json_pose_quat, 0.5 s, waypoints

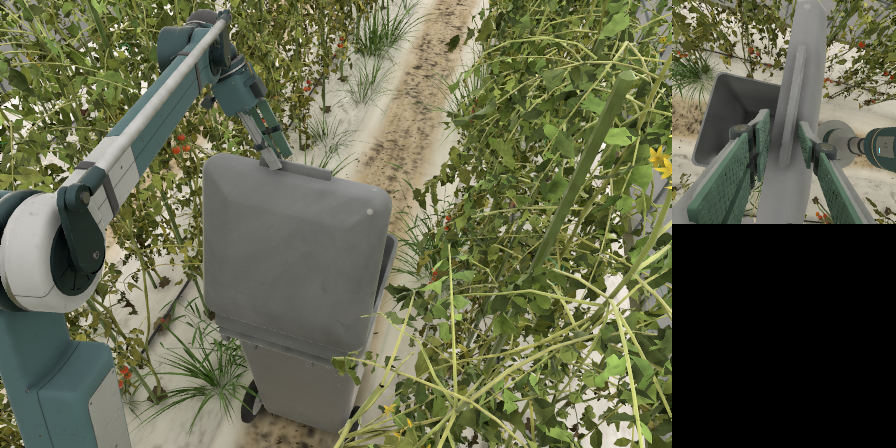R 849 63 1368, -8 -45 -89, -98 -15 16, 41. Camera 44 -341 2098, 65 20 -74, 31 -95 1
{"arm": {"position": [0.849, 0.063, 1.368], "rotation": [0.204, 0.749, -0.620, 0.118], "gripper": 0.041}}

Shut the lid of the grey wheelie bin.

{"arm": {"position": [0.962, 0.067, 1.308], "rotation": [0.271, 0.807, -0.496, 0.169], "gripper": 0.048}}
